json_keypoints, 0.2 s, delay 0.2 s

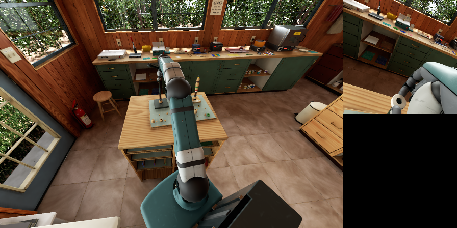R 759 -259 266, 20 21 -96, 72 -70 0, 11, tips 18 27 106, 18 63 108, 7 44 65. Base. Camera 7 127 723, 58 -39 -71, -56 -83 0
{"arm": {"points": [734.3, -285.1, 380.3, 747.5, -248.5, 265.7, 769.9, -270.2, 265.6], "thumb": [17.6, 27.2, 106.0], "index": [17.7, 62.7, 107.9], "middle": [6.7, 44.1, 64.9]}, "base": [0.0, 0.0, 0.000]}

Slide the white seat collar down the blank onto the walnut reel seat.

{"arm": {"points": [726.7, -288.0, 368.1, 749.4, -248.9, 256.1, 768.4, -270.2, 256.1], "thumb": [17.3, 28.4, 105.5], "index": [18.8, 58.7, 105.9], "middle": [6.7, 44.1, 64.8]}, "base": [0.2, 0.0, 0.000]}
